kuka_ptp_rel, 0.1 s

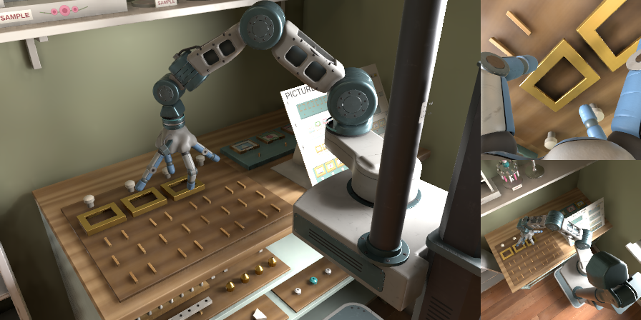R joints 19 -62 44 86 0 50 43, 545 254 52, 0 0 -100, 100 1 0, 89, tips 0 -54 157, 124 0 138, 0 54 157, -124 0 138. Torso joints 547. Base. Camera -375 694 645, 72 -51 -48, -59 -80 -4

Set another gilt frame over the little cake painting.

PTP_REL {A1 0.07, A2 -0.16, A3 0.39, A4 0.27, A5 -0.01, A6 -0.66, A7 0.10}
GRIP(89.7)
